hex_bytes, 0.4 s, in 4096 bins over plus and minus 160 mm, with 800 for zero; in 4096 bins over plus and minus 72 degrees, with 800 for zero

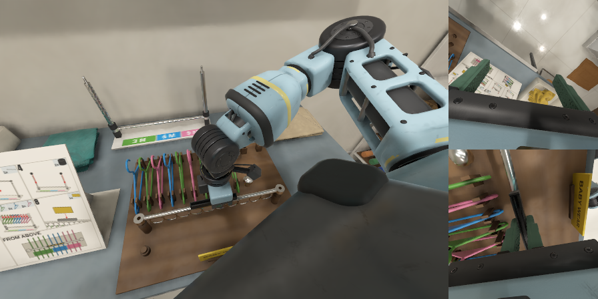R -16 443 224, 1 100 0, 22 0 -97, 13. L -467 77 -198, 0 100 0, -80 0 -61, 110. Base. Head -37 47. Camera 538, 0 73 68, 100 0 0

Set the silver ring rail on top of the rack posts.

88F58240980380481BFFF800800800800800800000800800800800800
